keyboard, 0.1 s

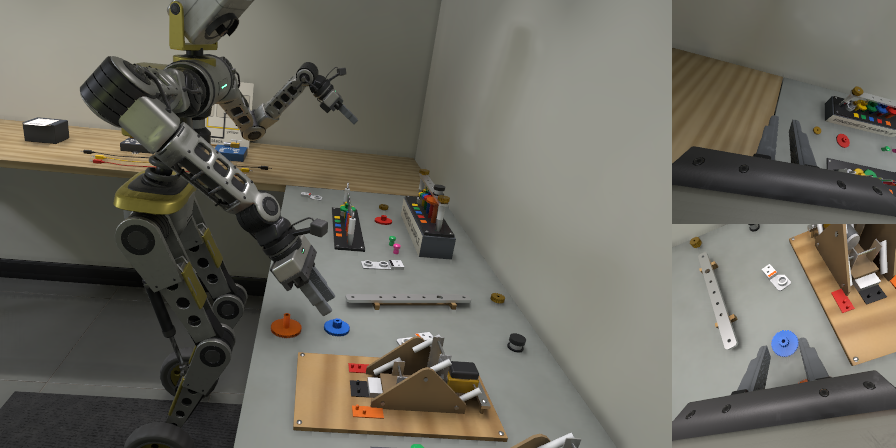R 30 477 798, 64 76 -6, -10 0 -99, 41. L 87 282 1648, 78 62 5, 6 0 -100, 17. Base. Camera 535, 4 37 93, 99 -10 0

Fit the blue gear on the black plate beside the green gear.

R> d4 f4
